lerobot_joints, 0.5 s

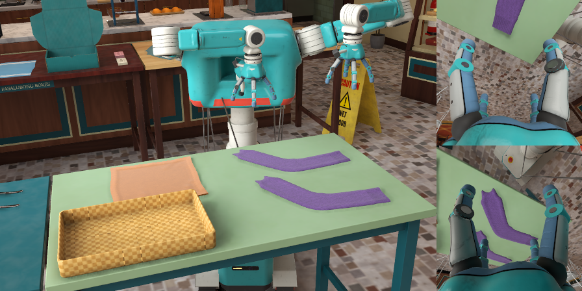R joints 106 20 -72 108 103 -87 20, 285 43 951, 0 0 -100, 0 100 0, 126, tips 0 -73 123, 72 0 123, 0 72 123, -72 0 123. L joints 103 102 -79 128 -64 93 -42, 324 365 1017, 0 0 -100, 0 -100 0, 126, tips 0 73 123, 73 0 123, 0 -73 123, -73 0 123. Torso joints 359. Base. Camera 1933 20 1487, -91 -6 -40, -5 100 -4
{"right_j1.pos": 106.3, "right_j2.pos": 20.4, "right_j3.pos": -71.7, "right_j4.pos": 108.0, "right_j5.pos": 103.0, "right_j6.pos": -87.3, "right_j7.pos": 19.6, "right_grip.pos": 100, "right_thumb_x.pos": 0.0, "right_thumb_y.pos": -72.6, "right_thumb_z.pos": 123.2, "right_index_x.pos": 72.4, "right_index_y.pos": 0.0, "right_index_z.pos": 123.3, "right_middle_x.pos": 0.0, "right_middle_y.pos": 72.4, "right_middle_z.pos": 123.3, "right_ring_x.pos": -72.4, "right_ring_y.pos": 0.0, "right_ring_z.pos": 123.3, "left_j1.pos": 103.0, "left_j2.pos": 101.7, "left_j3.pos": -79.2, "left_j4.pos": 128.2, "left_j5.pos": -64.4, "left_j6.pos": 92.7, "left_j7.pos": -41.5, "left_grip.pos": 100, "left_thumb_x.pos": 0.0, "left_thumb_y.pos": 72.7, "left_thumb_z.pos": 123.1, "left_index_x.pos": 72.8, "left_index_y.pos": 0.0, "left_index_z.pos": 123.1, "left_middle_x.pos": 0.0, "left_middle_y.pos": -72.8, "left_middle_z.pos": 123.1, "left_ring_x.pos": -72.8, "left_ring_y.pos": 0.0, "left_ring_z.pos": 123.1, "t1.pos": 359.5, "forward.pos": 0.0, "left.pos": 0.0, "turn_left.pos": 0.0}

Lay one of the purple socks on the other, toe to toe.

{"right_j1.pos": 106.4, "right_j2.pos": 20.3, "right_j3.pos": -71.7, "right_j4.pos": 108.0, "right_j5.pos": 102.9, "right_j6.pos": -87.3, "right_j7.pos": 19.7, "right_grip.pos": 100, "right_thumb_x.pos": 0.0, "right_thumb_y.pos": -72.5, "right_thumb_z.pos": 123.2, "right_index_x.pos": 72.3, "right_index_y.pos": 0.0, "right_index_z.pos": 123.3, "right_middle_x.pos": 0.0, "right_middle_y.pos": 72.3, "right_middle_z.pos": 123.3, "right_ring_x.pos": -72.3, "right_ring_y.pos": 0.0, "right_ring_z.pos": 123.3, "left_j1.pos": 103.0, "left_j2.pos": 102.1, "left_j3.pos": -79.1, "left_j4.pos": 128.2, "left_j5.pos": -64.4, "left_j6.pos": 92.8, "left_j7.pos": -41.8, "left_grip.pos": 100, "left_thumb_x.pos": 0.0, "left_thumb_y.pos": 72.7, "left_thumb_z.pos": 123.1, "left_index_x.pos": 72.8, "left_index_y.pos": 0.0, "left_index_z.pos": 123.1, "left_middle_x.pos": 0.0, "left_middle_y.pos": -72.8, "left_middle_z.pos": 123.1, "left_ring_x.pos": -72.8, "left_ring_y.pos": 0.0, "left_ring_z.pos": 123.1, "t1.pos": 359.5, "forward.pos": 87.7, "left.pos": 4.4, "turn_left.pos": 11.9}
